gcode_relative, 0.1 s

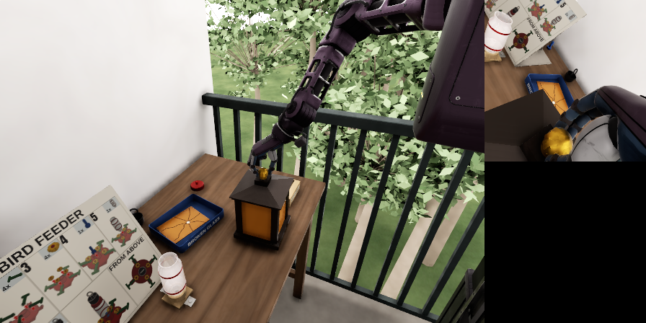R 455 -156 993, 1 2 -100, 86 51 1, 22, tips 12 21 104, 20 56 105, 5 55 104, -9 35 47, -18 35 43. Base. Camera 130 436 1450, 47 -70 -53, -84 -54 -4

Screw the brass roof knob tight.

G91 G1 X-0.6 Y-0.3 Z-0.3 A0.0 B0.5 C-11.8 S7.4
